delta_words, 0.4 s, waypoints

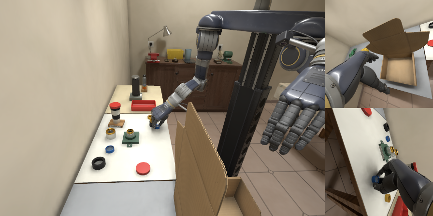R -2 524 769, -21 94 28, -79 0 -61, 11, tips 15 27 124, 16 63 125, 7 44 65, -10 41 57, -22 40 52. L 260 197 289, 0 100 0, 79 0 61, 96, tips 15 12 123, 21 -106 124, 4 -106 125, -13 -107 122, -28 -104 102. Base. Camera 1342, 2 47 88, 100 -5 0

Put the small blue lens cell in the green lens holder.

R right 4 up 14 near 7 tipaway 0 close 11t501509498i501491497m500501498r500500500l500500499 L right 0 tipaway 0 B499500500
